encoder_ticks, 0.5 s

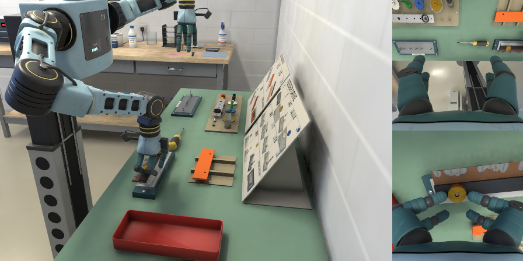R joints 62 64 -94 120 -117 71 156, 360 -235 47, 0 0 -100, 10 100 0, 29, tips 19 -23 109, 19 23 108, -19 22 108, -19 -22 108. L joints 113 59 -91 121 -70 100 -26, 381 199 355, 0 0 -100, 0 -100 0, 112, tips 19 66 131, 19 -66 131, -19 -66 131, -19 66 131. Torso joints 842. Base. Camera 638 -1050 577, -16 90 -41, 98 18 0
2750,2777,973,3413,718,2854,3827,29,19,-23,109,19,23,108,-19,22,108,-19,-22,108,3331,2715,1017,3425,1252,3184,1753,112,19,66,131,19,-66,131,-19,-66,131,-19,66,131,842,0,0,2048

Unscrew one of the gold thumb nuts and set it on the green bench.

2743,2770,970,3404,708,2852,3835,31,19,-23,110,19,24,109,-19,23,109,-19,-23,109,3331,2715,1017,3425,1252,3184,1753,112,19,66,131,19,-66,131,-19,-66,131,-19,66,131,842,0,0,2048
